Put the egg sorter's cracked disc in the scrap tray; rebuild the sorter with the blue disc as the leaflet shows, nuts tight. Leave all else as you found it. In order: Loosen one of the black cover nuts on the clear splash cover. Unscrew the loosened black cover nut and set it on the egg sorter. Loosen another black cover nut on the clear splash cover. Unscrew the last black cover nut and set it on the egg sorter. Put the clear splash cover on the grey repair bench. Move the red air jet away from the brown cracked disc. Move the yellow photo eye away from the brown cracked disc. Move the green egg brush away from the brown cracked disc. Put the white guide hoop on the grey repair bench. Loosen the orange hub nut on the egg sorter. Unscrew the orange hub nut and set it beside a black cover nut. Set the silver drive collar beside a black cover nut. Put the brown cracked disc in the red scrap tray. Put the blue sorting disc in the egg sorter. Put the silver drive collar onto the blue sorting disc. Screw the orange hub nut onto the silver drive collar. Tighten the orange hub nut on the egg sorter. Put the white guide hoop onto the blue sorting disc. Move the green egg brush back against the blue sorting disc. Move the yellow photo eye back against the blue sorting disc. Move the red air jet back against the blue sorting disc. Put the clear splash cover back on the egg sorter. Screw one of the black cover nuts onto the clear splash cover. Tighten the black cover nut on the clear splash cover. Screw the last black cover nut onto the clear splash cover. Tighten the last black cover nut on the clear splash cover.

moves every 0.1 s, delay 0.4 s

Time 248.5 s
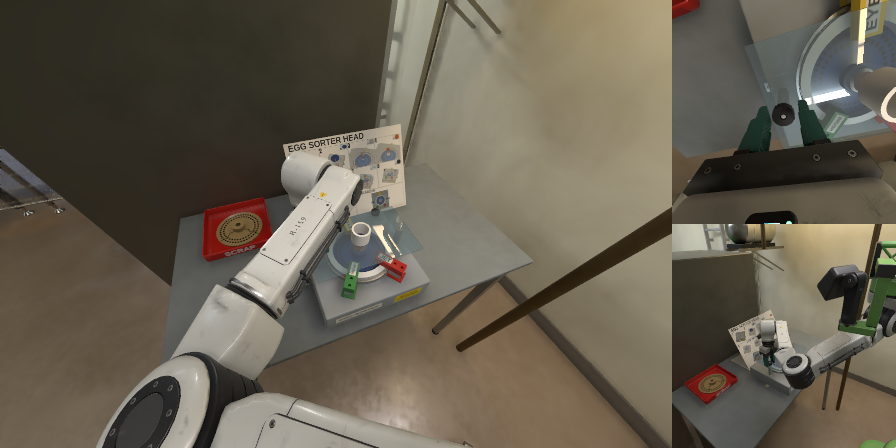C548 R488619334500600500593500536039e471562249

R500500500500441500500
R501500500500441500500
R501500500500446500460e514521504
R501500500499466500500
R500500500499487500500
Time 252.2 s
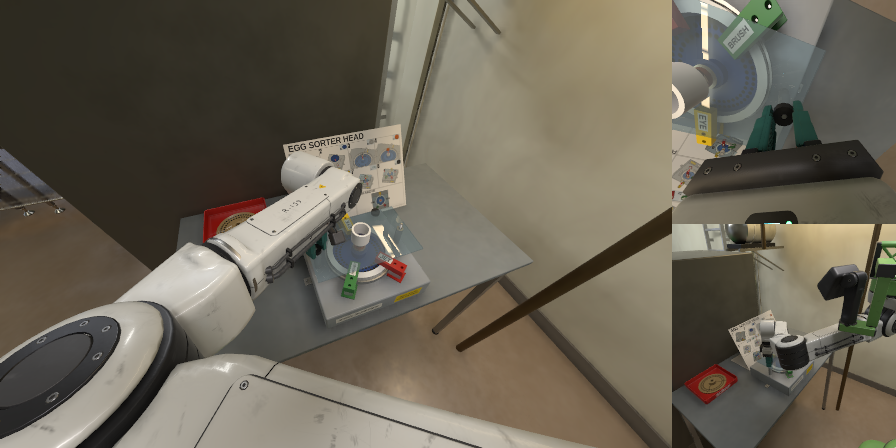C548 R488619334500600500425500434027e466542253

R501500500500515500500
hold
R500499500
hold
hold
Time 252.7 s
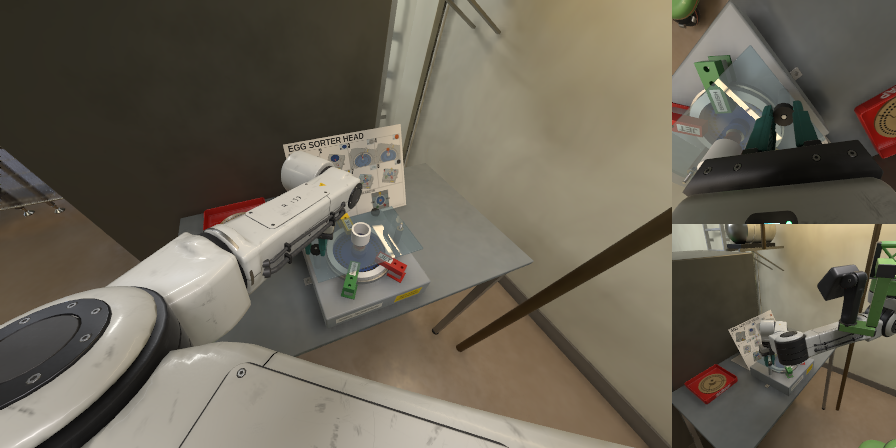C548 R488619334500600500401500516027e466539254

hold
R500500500500477500500
R500500500500453500500
R500500500500443500500e501514496
R500499500500442500500
R500500500500442500500
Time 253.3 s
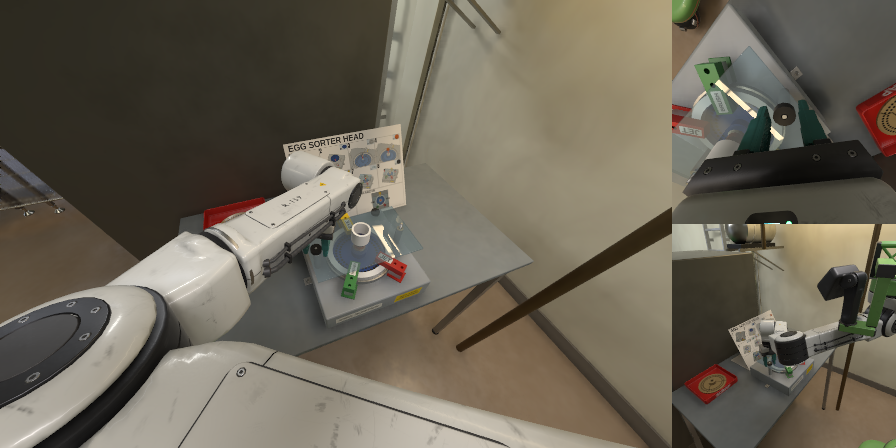C548 R488619334500600500401500514040e466539254

R500500500500442500500
R500500500500442500500e502515496
R500499499500442500500
R500500499500442500500
R500500500500442500500
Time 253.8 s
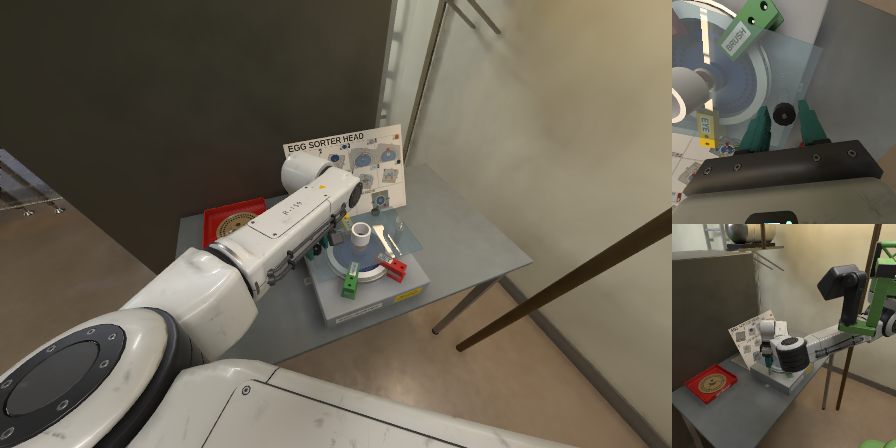C548 R488620334500600500437500422040e466544252

R500500500500442500500e504517498
R501500500500442500500
R500500500500442500500
R500500500500442500500e506519499
R500500500500442500500
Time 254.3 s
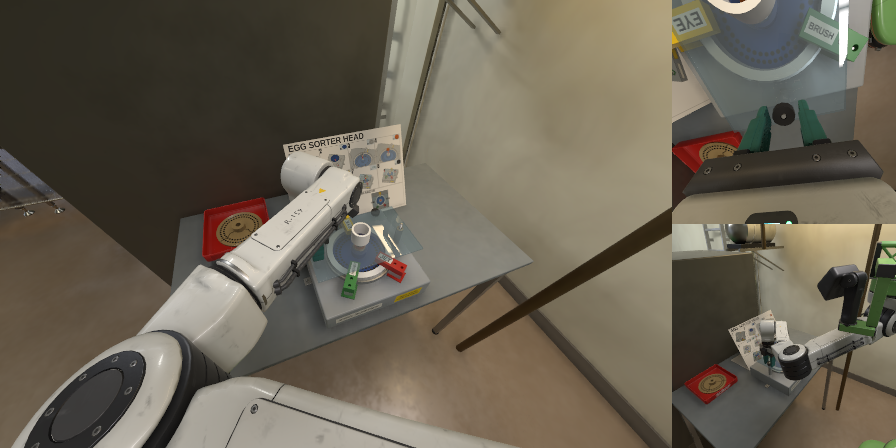C548 R488619334500600500537500407040e467551251

R500500500500442500500
R500499500500442500500
R500499500500442500500
R500500500500442500500e510521501
R500500500500442500500
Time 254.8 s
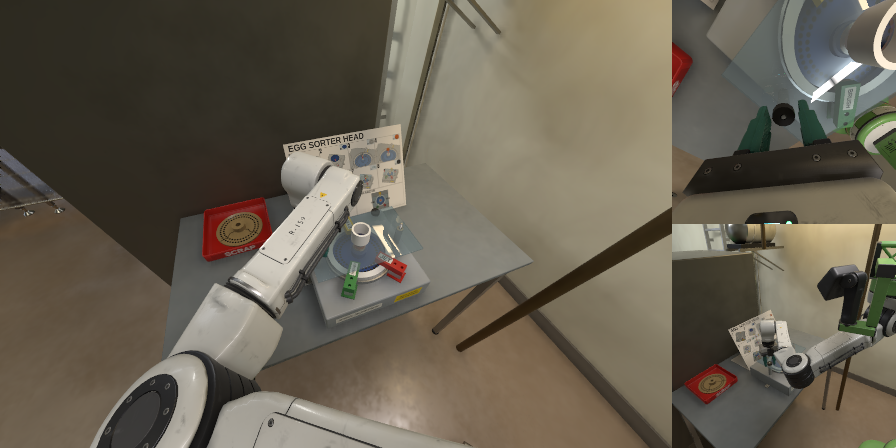C548 R488619334500600500599500487040e470561249

R501500500500442500500
R501500500499442500500
R500500500499442500500
R500500500500442500500e515523504
R501500500500443500500
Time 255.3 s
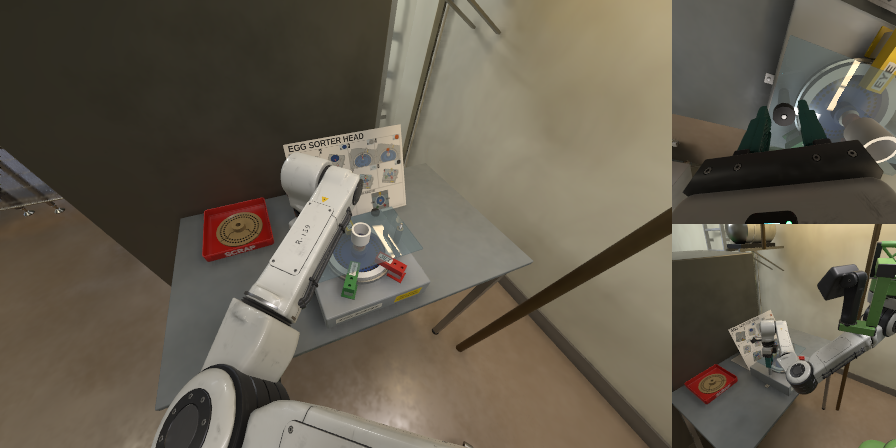C548 R488619334500600500560500580040e475571249

R501500500499447500460
R500499499499466500500
R500500499500486500500
R500500500
hold
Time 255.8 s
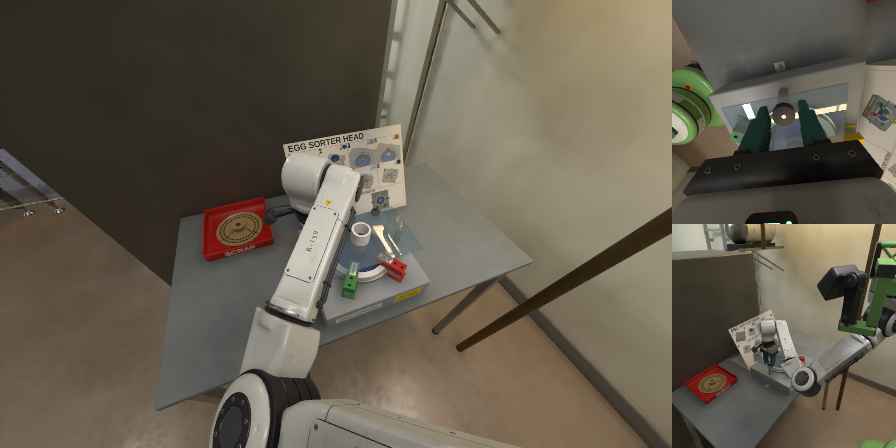C548 R488619334500600500460500592040e482582251

hold
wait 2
R501500501500524501500e479472495
R501500501500547501500e463445493
R500500500500556500500e469447495
R500500500500557500500
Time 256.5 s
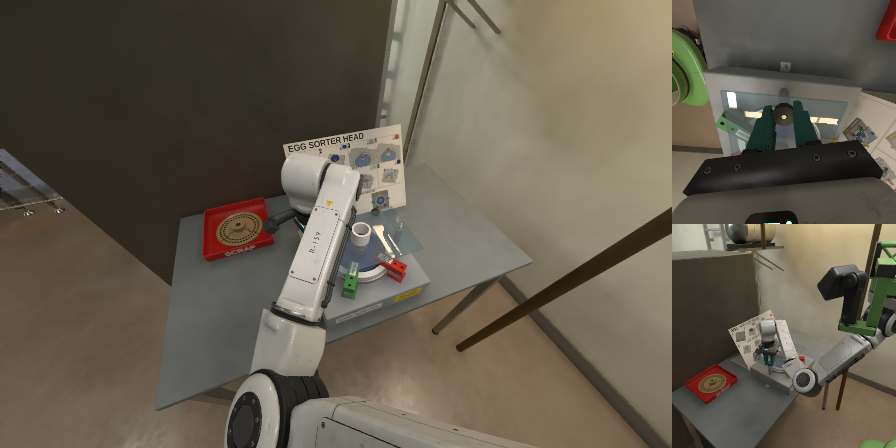C548 R488619334500600500442500581027e484585251

R501500500500557500500
R501500500500557500500
R501500500500557500500
R501500500500556500500
R501500500500556500500
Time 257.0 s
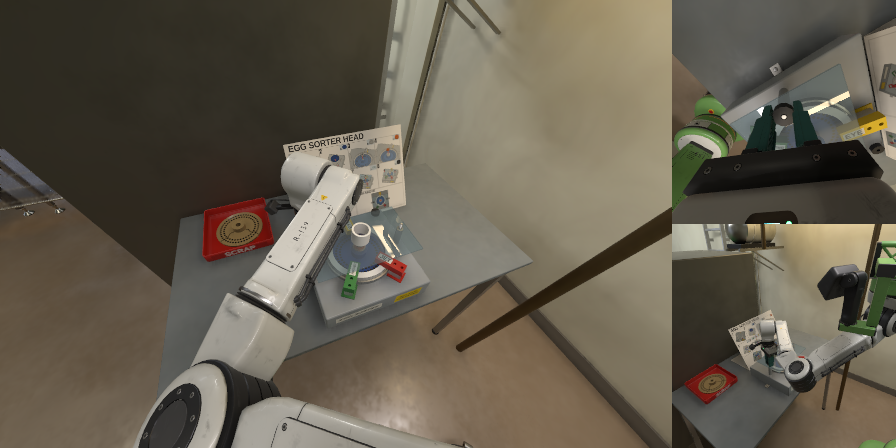C548 R488620334500600500511500599027e473567249

R501500500501557500500
R501500500501557500500e496487501
R500500500500557500500
R500500500500557500500
R500500500501557500500
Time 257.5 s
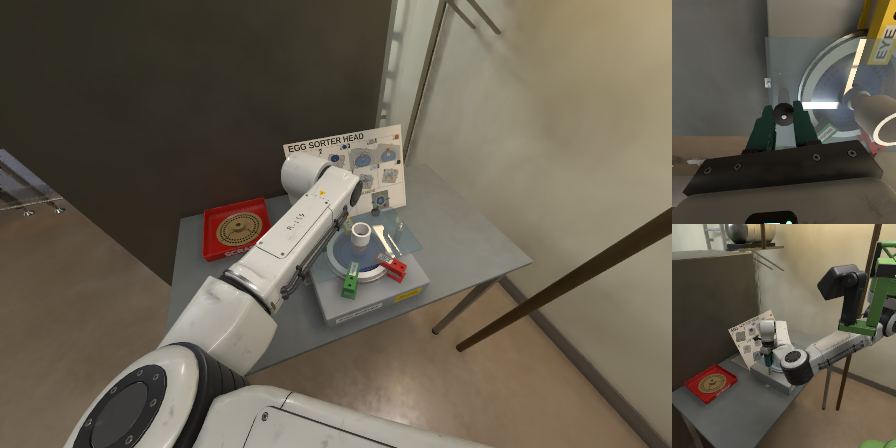C548 R488620334500600500591500542027e469556250

R500500500501556500500
R500500500500556500500e498489500
R500500500500557500500
R500500500501557500500
R500500500501556500500
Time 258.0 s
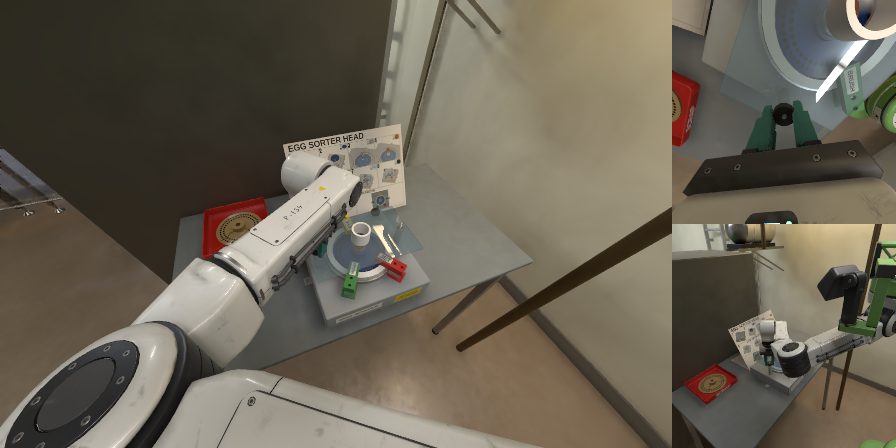C548 R488619334500600500582500443027e467548251

R500500500500556500500
R500500500500557500500e499495499
R500500500501557500500e500501499
R500500500501557500500e500502499
R500500500500554499500e500502499
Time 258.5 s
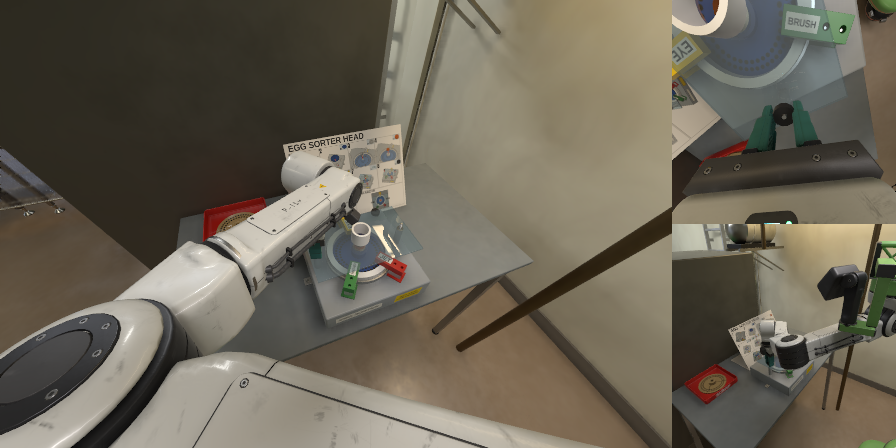C548 R488619334500600500493500400027e466541253

R500500500500535500500
R500500500500515500500
hold
R500500500500504500500
hold
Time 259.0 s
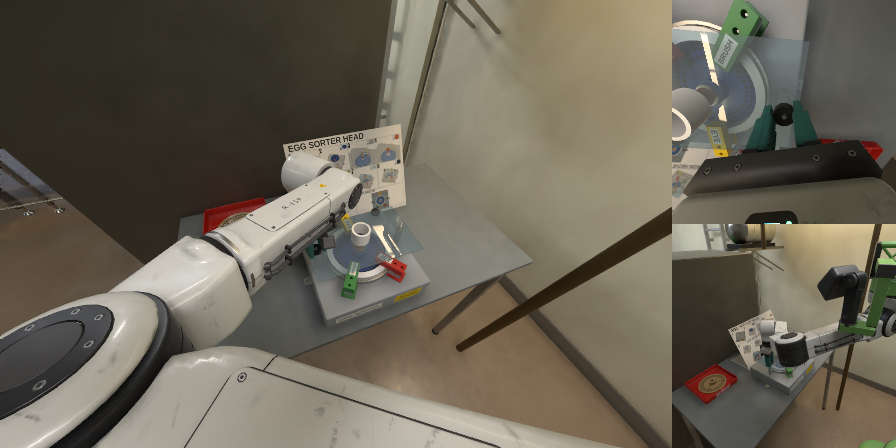C548 R488619334500600500413500451027e466540253

hold
R500500500500503500513
hold
hold
hold
hold
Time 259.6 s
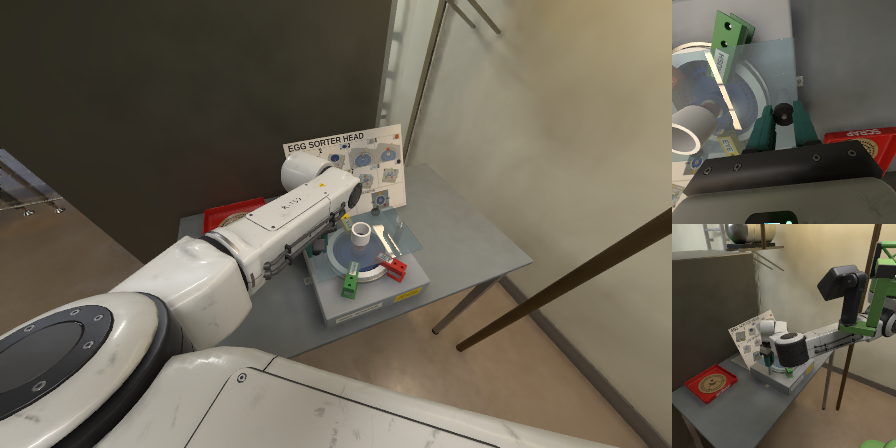C548 R488619334500600500408500461027e466540253

hold
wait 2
R500495500500488500500
R500490500500475500500
R500486500500465500500
R502483501500461500500
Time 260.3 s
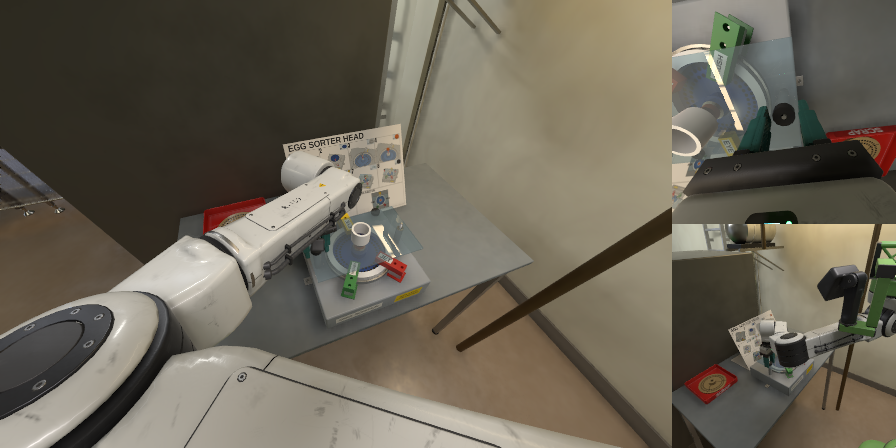C548 R488619334500600500407500463040e466540253

R508481508500466500500
R515481517500471500500e504500516
R525483528500465500500e508501529
R533486536500456500500e513500541
R538489541500451500500e518504547
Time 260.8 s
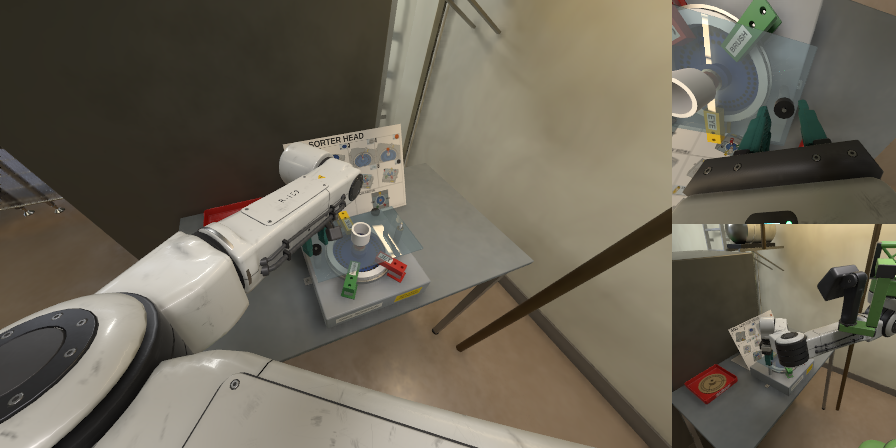C548 R488614334500600500433500426040e466539253

R539493543500449500500e522506548
R540498543500448500500
R540501543500448500500
R539506542500448500500
R538511541501449500500
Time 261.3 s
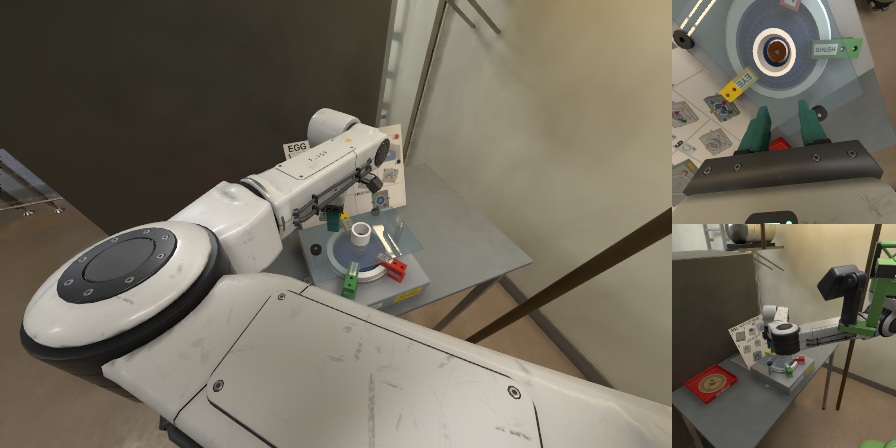C548 R502606349500600500497500400040e471539269

R536520539501452500500
R532528536501457500500
R525534527500466501500
R517536518501477501500
R509530510501487500500
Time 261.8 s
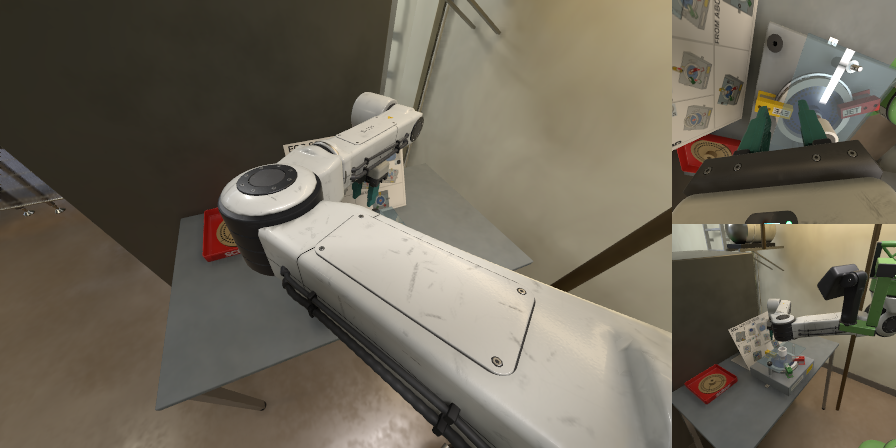C549 R521609370500600499580499440040e486544291

R503523504501494500500
R500514502
R500510500
hold
hold
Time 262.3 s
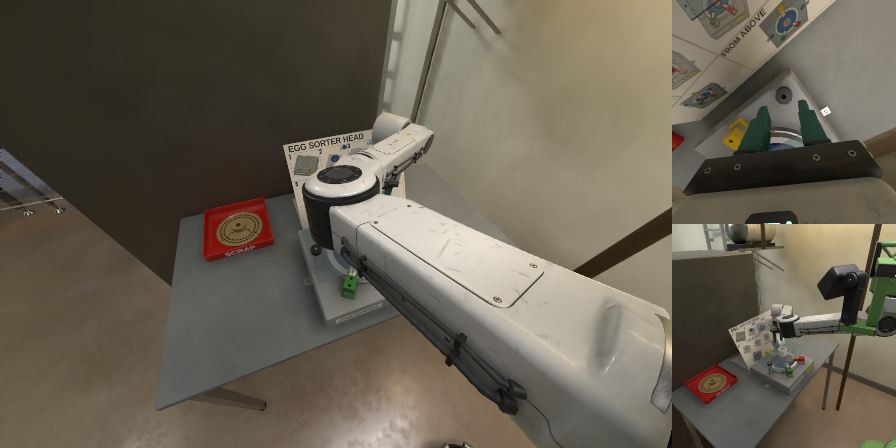C549 R533625383500600499599500490040e502553303

R499500500
hold
R500501500
R500505500
R500511500
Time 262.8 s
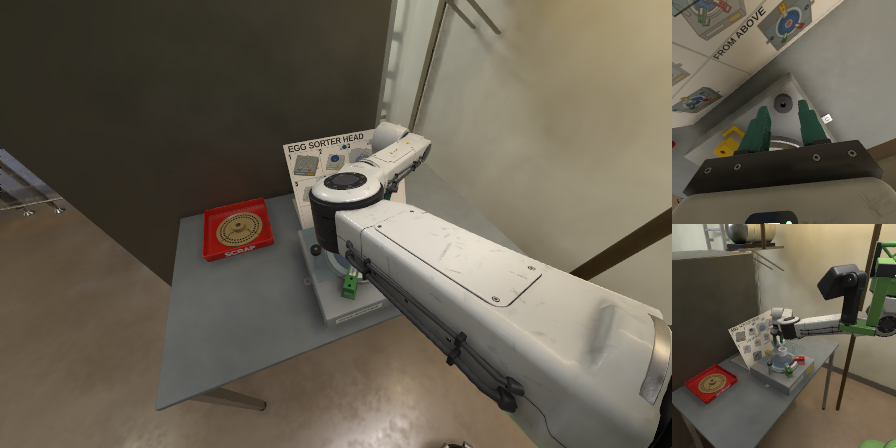C549 R533630383500600500600500491040e503556303

R500515500
R501515500
R501512500
R500508500
R500504499
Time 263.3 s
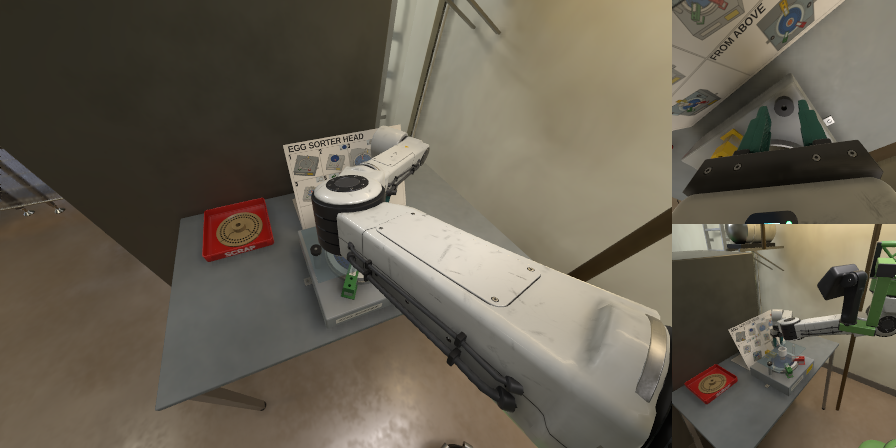C549 R532633383500600500600500491040e504557304

hold
hold
R500500500500500500460
hold
hold
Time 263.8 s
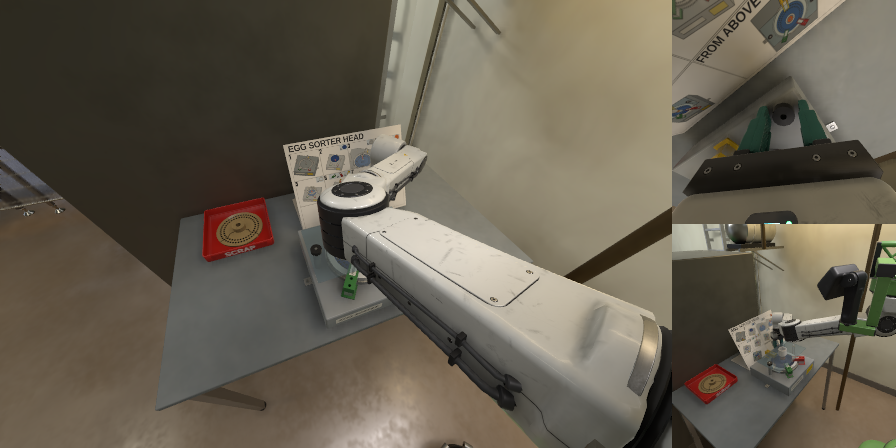C549 R533638383500600500600500491040e506560304

hold
hold
hold
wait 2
R500493500
R500485500500499500500
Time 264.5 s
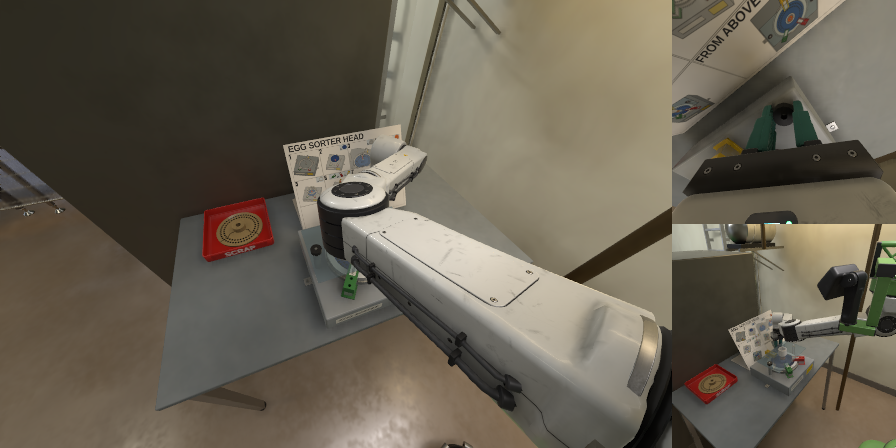C549 R533638383500600500600500491026e506560304

R500472499500497500500e491490497
R501462496500494500500e488487497
R504453491500486500500
R507451484499476500500
R510457477499463499500e483495487
R512468471499453499500e485506485
R513482467499448500500
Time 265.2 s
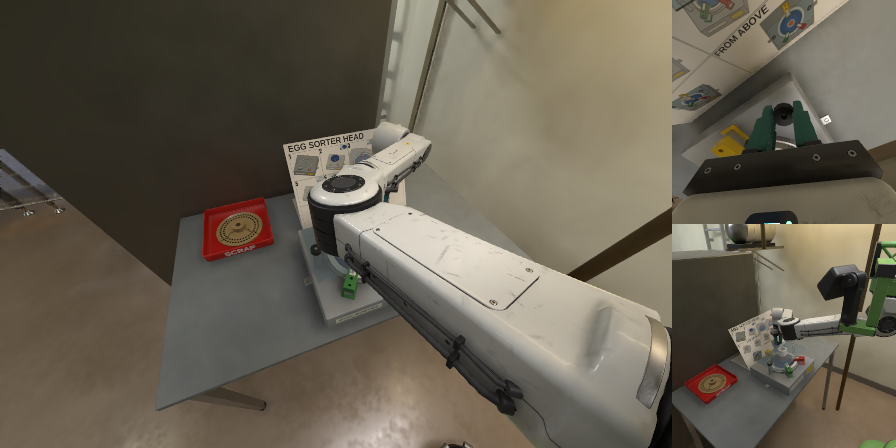C548 R535627384500600501600500494026e503555304

R514492466499447500500
R514501466499446500500
R514507466499447500500
R512511472499455500500e496519486
R509512479499466500500e497515489
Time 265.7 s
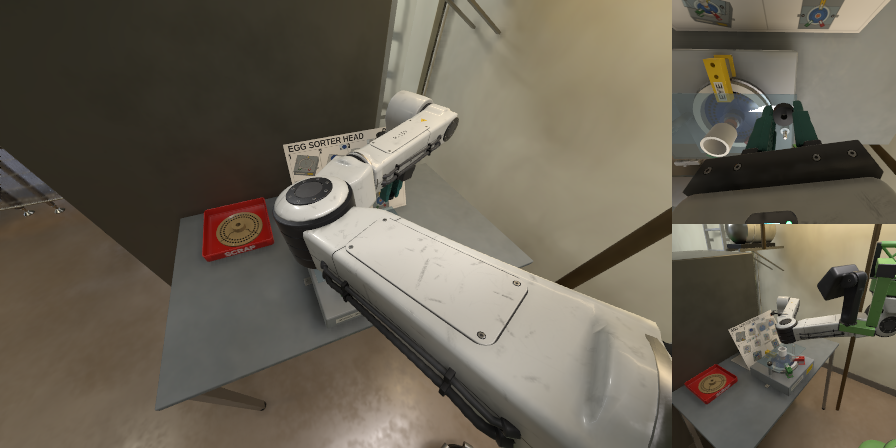C548 R540607371500600501581500559026e495553298

R505511488499480500500
R503510494500492500500
R501506498500498500500
hold
hold
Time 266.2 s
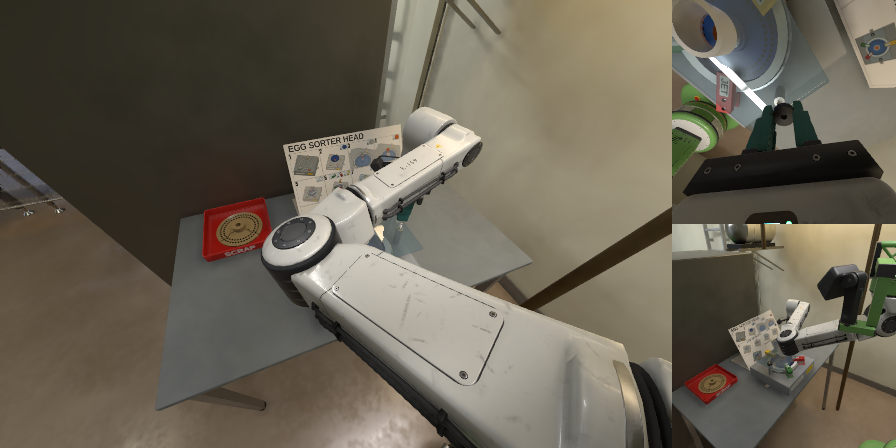C548 R546611356500600500510500600026e491562290

R500503500
R500507500
R500508500
R500506500
R500504500
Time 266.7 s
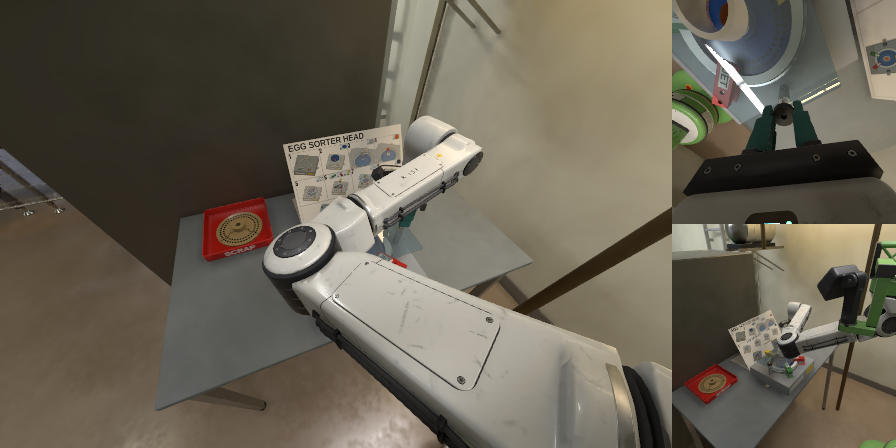C548 R547613354500600500502500600026e492564289

hold
hold
hold
R501501500
R501503500
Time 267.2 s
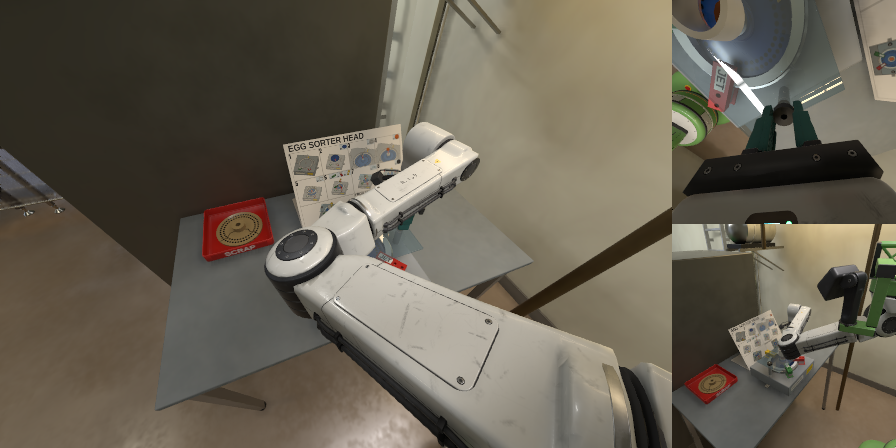C548 R547617355500600500502500600026e492566289

R500505500
R500504500500504500500
R500502500500525500500
R500501500500547500500
R500501500501559500500
R500501500500562500500
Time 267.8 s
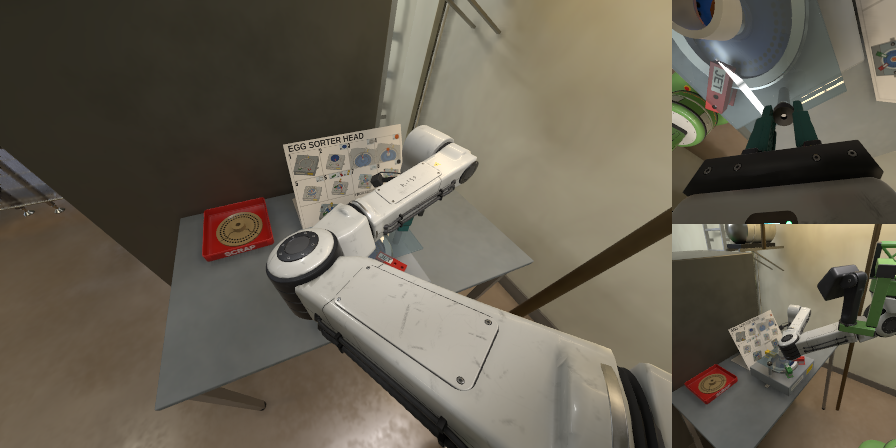C548 R547618355500600500503500600026e492566289

R500501500500562500500
R500501500500561500500
R500501500500562500500
R500501500500562499500
R500500500500562500500e498487502
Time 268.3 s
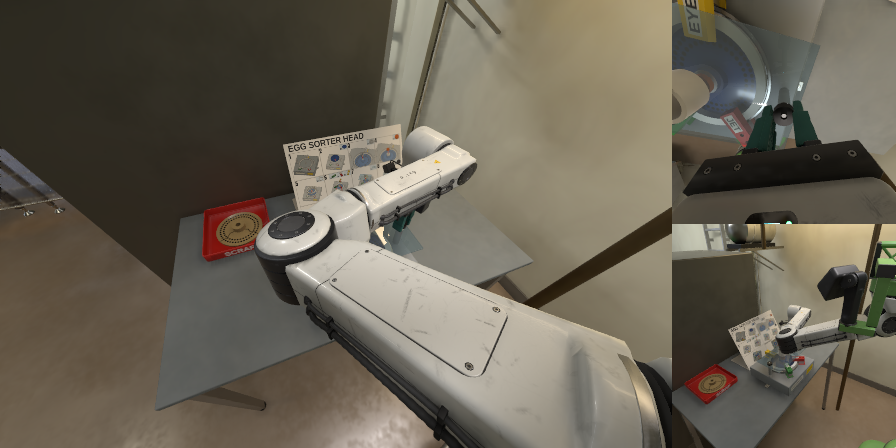C548 R547619355500600500580500560026e490559290

R500500500500561500500
R500500500500561499500
R500500500500562500500
R500500500500562500500
R500500500500562499500
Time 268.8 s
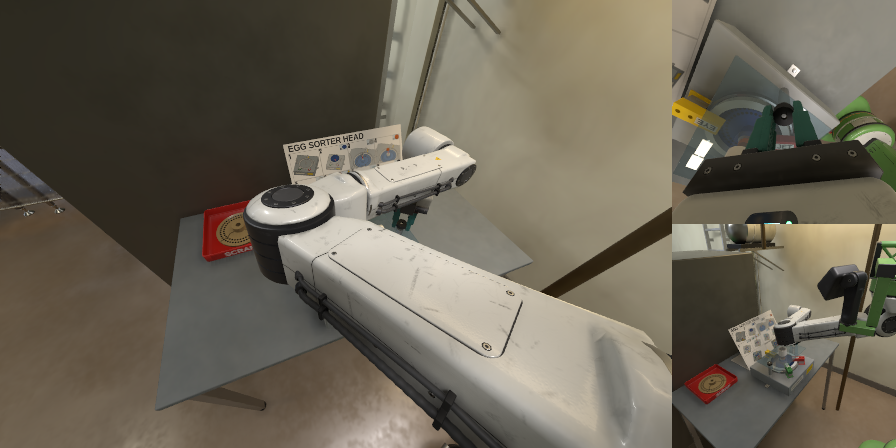C548 R547619355499600500589500454026e488550293

R500500500500562500500
R500500500500561500500e500491502
R500500500500561500500
R500500500500562500500
R500500500500562500500
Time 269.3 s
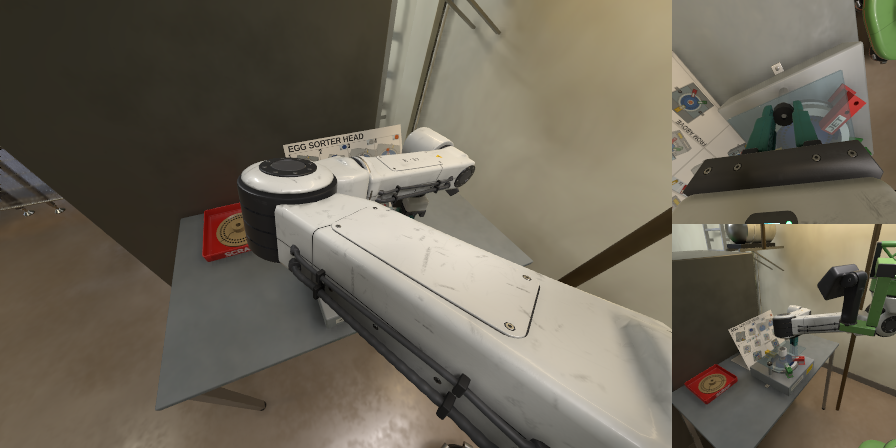C549 R545620353500600500498500400026e487543292

R500500500500561500500
R500500500500561500500
R500500500500558500513
R500500500500537500500
R500500500500514500500
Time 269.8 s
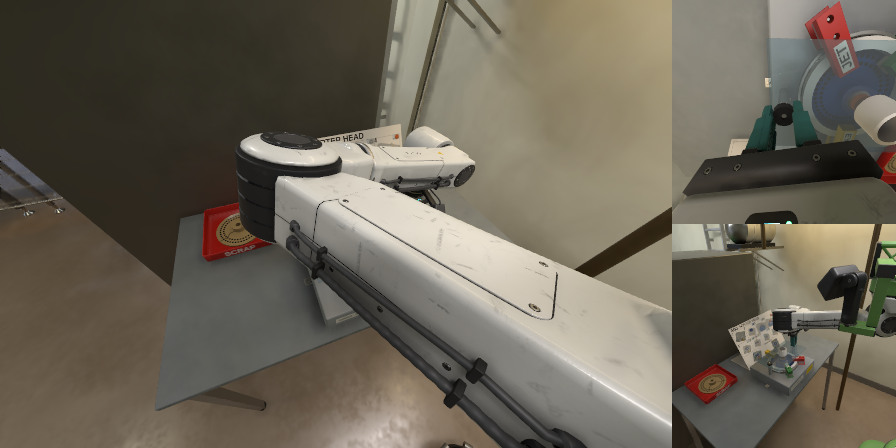C548 R547619355500600500409500459026e489536296

hold
hold
R500500500500500500500
hold
hold
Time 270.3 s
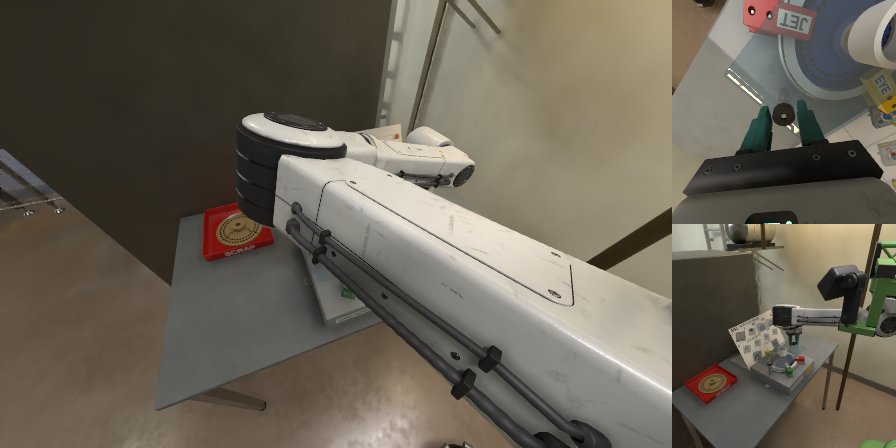C548 R547619355500600500403500524039e489532297

R501499500500476500500e499508498
R501499500500452500500
R500500500500442500500
R500500500500442500500
R500499500500441500500
R500500500500441500500
R500500500500441500500
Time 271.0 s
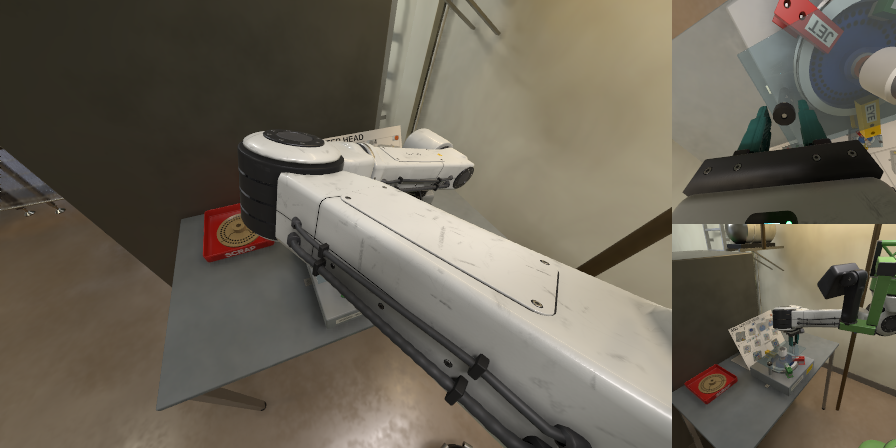C549 R545621353500600500402500479039e488536294

R500500500500441500500
R500500499500441500500
R500500500500442500500
R500499500500442500500e499515496
R500500500500441500500
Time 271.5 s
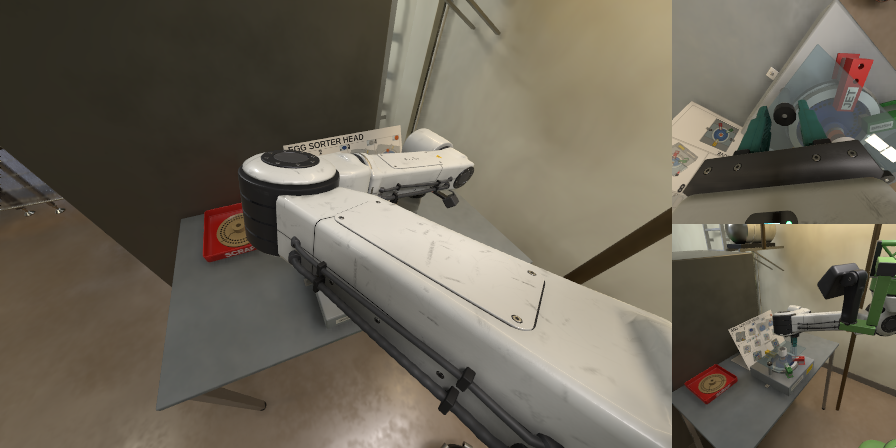C549 R545620354500600500472500404039e487541293

R500500500500441500500
R501499500500441500500
R500499500500441500500
R500500500500441500500
R500500499500442500500e503519496
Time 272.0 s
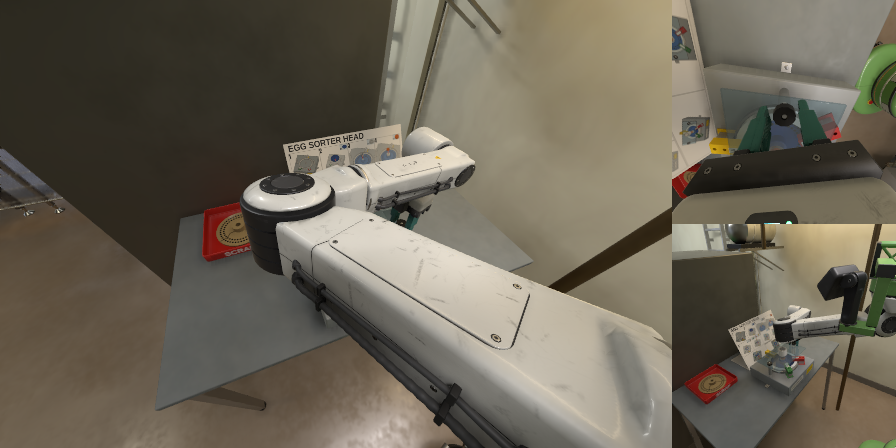C548 R547619355500600500570500428039e488546293

R500500500500442500500
R500500500500441500500
R500500500500441500500
R501500499500441500500
R501500500499445500460
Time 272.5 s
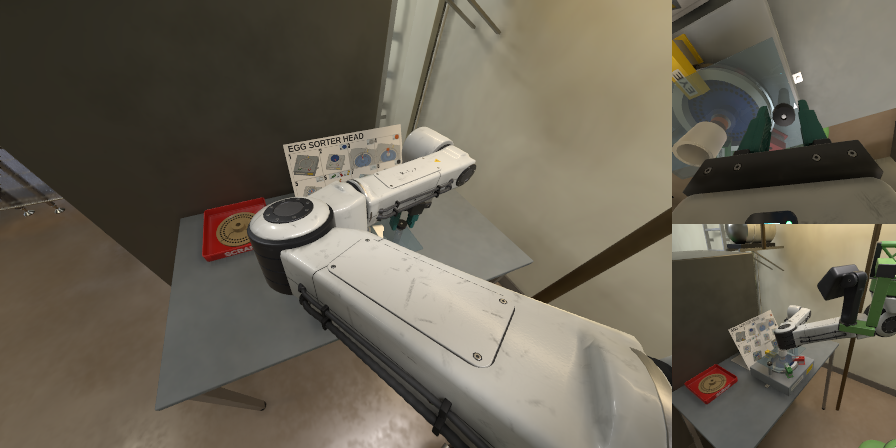C548 R547619355500600500596500526039e489554291

R500500500500465500500
hold
hold
hold
hold
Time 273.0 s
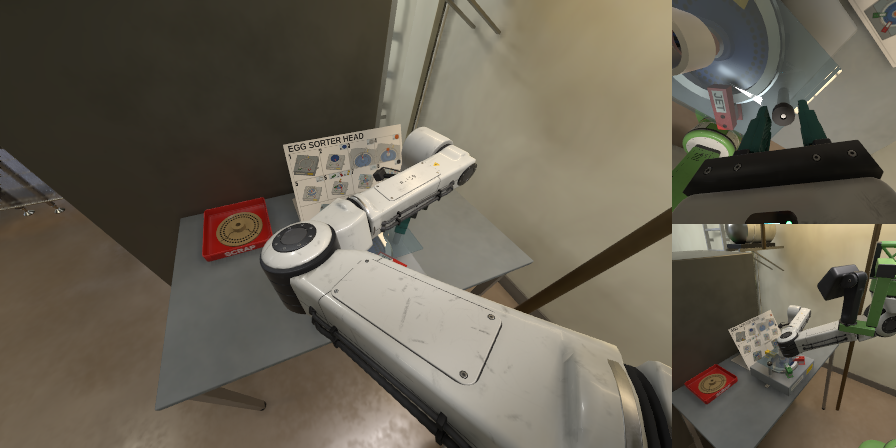C548 R547619355500600500528500596039e491563289

hold
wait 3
R501499500500525500500
R501499500500549500500
R501499500500560500500
R500499500500561500500
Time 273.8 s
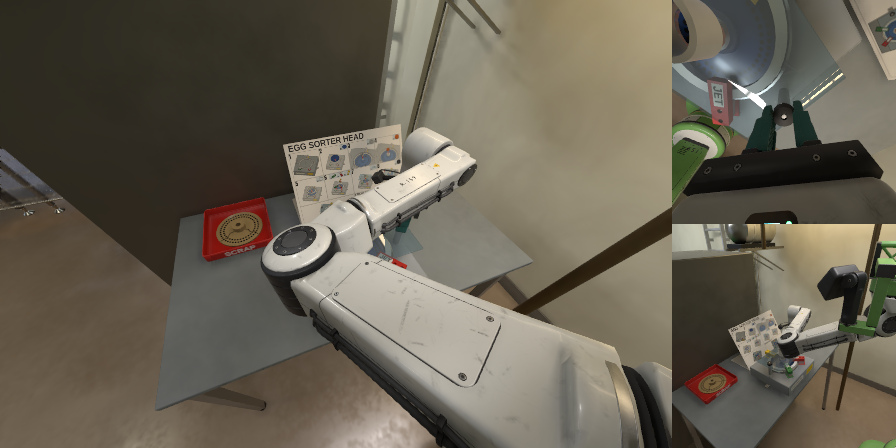C548 R547619355500600500524500597027e491564289

R500499500500562500500e497484504
R500499500500562500500
R500499500500562500500
R500499500500562500500
R500499500500561500500
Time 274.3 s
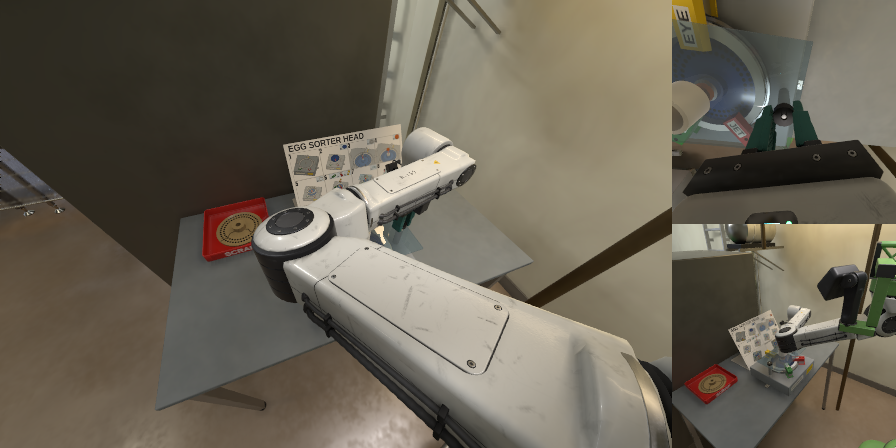C548 R547619355500600500586500551026e489556291

R500499500501561500500
R500499500501562500500
R500499500500562500500e500489503
R500499500500561500500
R500499500501561500500
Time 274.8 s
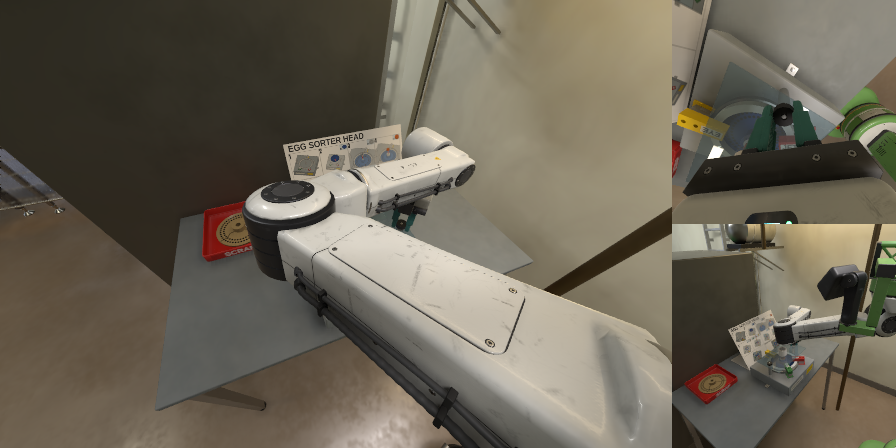C548 R547619355500600500583500445026e488548293

R500499500500562500500
R500499500500562499500
R500499500500562499500
R500499500500561499500
R500499501500561499500
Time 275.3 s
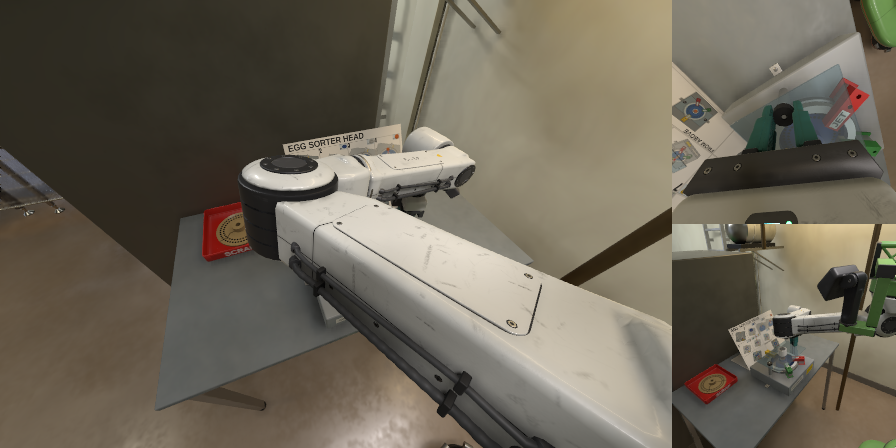C548 R547619355500600500487500401026e488541295

R500499501500558499513
R500499501500537499500
R500499501500514499500
hold
hold
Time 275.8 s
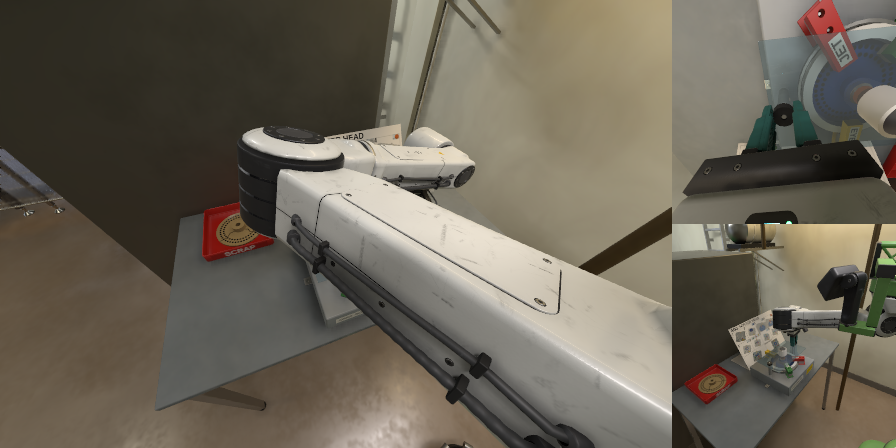C548 R547619355499600500405499469026e489534297

R501500499
hold
hold
hold
R500500500500476500500e498507497
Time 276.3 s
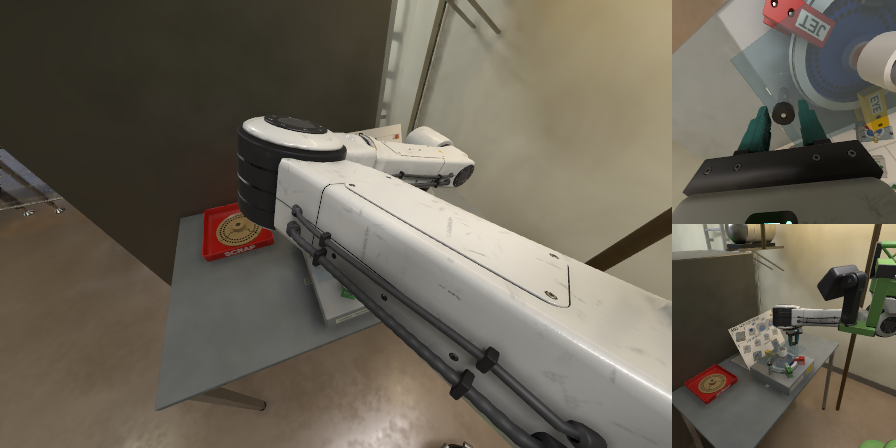C548 R547619355500600500400500502039e489533297

R500500500500452500500
R500500500500442500500
R500500499500442500500
R500499499500441500500
R500500500500441500500
R500500500500441500500
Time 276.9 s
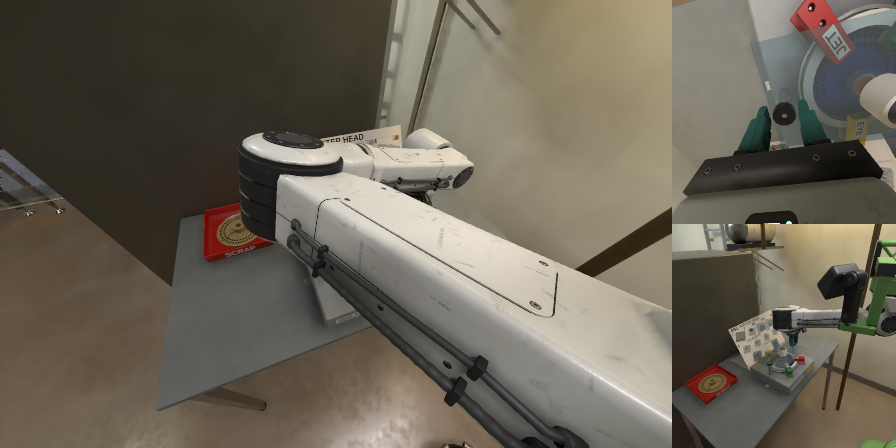C549 R545621354500600500409500458039e487537294

R500500500500441500500e499513497
R500499500499442500500
R500499500500442500500
R500499500500441500500e500515496
R501500500500441500500
